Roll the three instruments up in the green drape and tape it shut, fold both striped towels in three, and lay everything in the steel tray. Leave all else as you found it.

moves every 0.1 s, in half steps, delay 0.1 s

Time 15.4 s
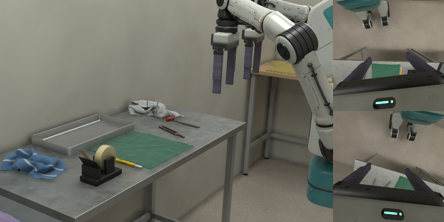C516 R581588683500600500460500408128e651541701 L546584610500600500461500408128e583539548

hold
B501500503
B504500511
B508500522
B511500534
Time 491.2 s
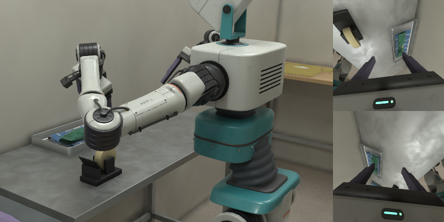C516 R508612711442579479576542450100e604609729 L445608620497579562424458550100e464588514

hold
hold
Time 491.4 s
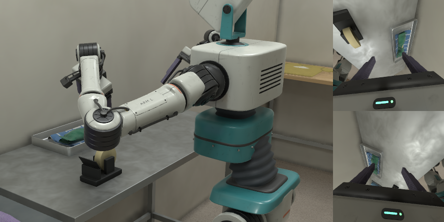C516 R508612711442579479575542450100e604609729 L445608620497579562424458550100e464588514

hold
hold
hold
hold
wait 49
done
